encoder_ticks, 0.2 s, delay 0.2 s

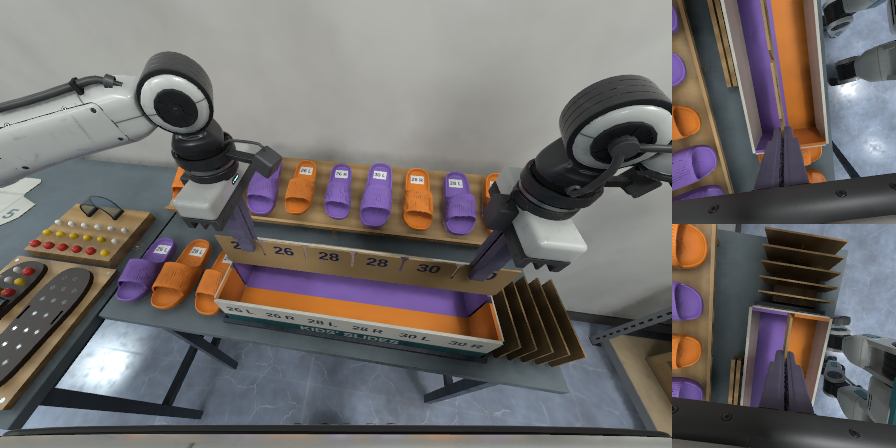R joints 102 61 -96 128 -83 90 -15, 351 -236 188, 1 0 -100, -99 14 -1, 2. L joints 87 42 -79 114 91 -98 -27, 408 159 189, 1 0 -100, -99 14 -1, 2. Torso joints 389. Base. Head 0 50. Camera 146 0 553, 64 0 -77, 0 -100 0
3205,2747,956,3510,1100,3069,1877,2,3033,2525,1143,3340,3079,929,1742,2,389,0,0,2048,2049,2617

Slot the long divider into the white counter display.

3198,2749,954,3519,1097,3066,1884,0,3026,2530,1140,3350,3077,931,1747,0,389,0,0,2048,2050,2617
